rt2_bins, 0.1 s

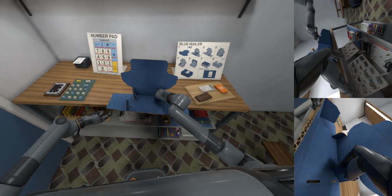R 570 -142 904, 55 -11 -83, 58 77 28, 0, tips 13 39 121, 24 52 125, 6 51 125, -14 43 56. L 532 275 826, 89 -18 -41, 18 98 -6, 96, tips 17 13 122, 29 -103 124, 6 -107 125, -13 -40 66. Base. Head -6 49. Camera 124 -7 1433, 65 -7 -76, -10 -100 0

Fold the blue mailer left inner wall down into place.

0 128 128 128 128 128 128 255 128 128 128 128 128 128 128 128 128 128 128 128 134 127 132 128 128 128 0 128 128 128 128 128 128 128 128 128 128 128 128 128 128 128 128 128
